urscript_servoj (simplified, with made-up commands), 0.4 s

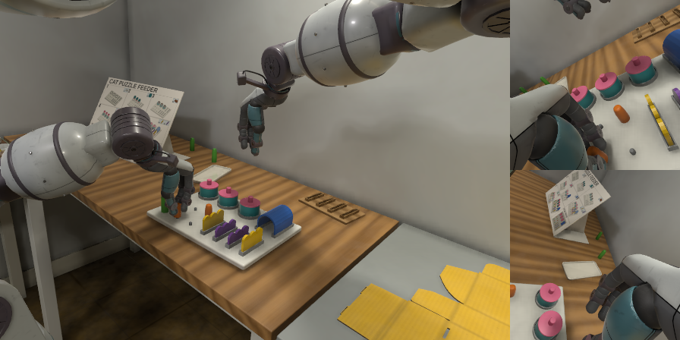R joints 95 59 -108 121 62 -38 24, 562 -141 206, 1 0 -100, 66 75 1, 30, tips 21 33 154, 33 83 155, 9 83 155. L joints 7 16 -49 127 -24 -91 52, 403 -25 53, 6 2 -100, -99 -9 -6, 7, tips 22 -44 153, 33 -70 155, 9 -71 154. Torso joints 560. Base. Camera -222 -571 473, 83 44 -35, 49 -87 8
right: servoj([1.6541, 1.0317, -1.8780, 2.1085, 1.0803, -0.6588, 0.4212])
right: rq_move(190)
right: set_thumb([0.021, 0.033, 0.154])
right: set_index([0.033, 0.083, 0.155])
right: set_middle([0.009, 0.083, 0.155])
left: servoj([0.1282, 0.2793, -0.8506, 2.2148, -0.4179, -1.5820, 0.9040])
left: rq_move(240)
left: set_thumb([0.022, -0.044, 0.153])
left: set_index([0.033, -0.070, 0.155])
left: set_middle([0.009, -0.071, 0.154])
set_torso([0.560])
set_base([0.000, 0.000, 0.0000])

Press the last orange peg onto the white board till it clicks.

right: servoj([1.6562, 1.0317, -1.8770, 2.1088, 1.0812, -0.6599, 0.4207])
right: set_index([0.034, 0.083, 0.155])
left: servoj([0.1216, 0.2827, -0.8504, 2.1934, -0.4209, -1.5581, 0.9146])
left: rq_move(255)
left: set_thumb([0.025, -0.070, 0.143])
left: set_index([0.030, -0.056, 0.149])
left: set_middle([0.008, -0.058, 0.148])
set_base([0.000, 0.000, 0.0001])
